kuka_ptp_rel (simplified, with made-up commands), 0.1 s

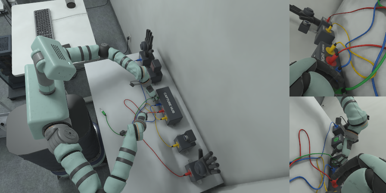R joints 57 90 -32 127 105 -55 3, 497 -221 942, 30 -1 -95, 46 88 14, 23, tips 13 22 104, 18 57 105, 3 57 105. L joints 86 32 -60 79 88 -61 2, 622 -48 850, 25 0 -97, -29 95 -7, 22, tips 13 -23 104, 18 -57 106, 3 -57 105. Torso joints 150. Base. Camera 304 -552 1872, 23 45 -86, 94 -33 8

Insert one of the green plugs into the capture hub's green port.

R: GRIP(22.5)
L: PTP_REL {A1 0.51, A2 0.68, A3 0.06, A4 1.69, A5 0.14, A6 -0.88, A7 1.74}
L: GRIP(24.6)
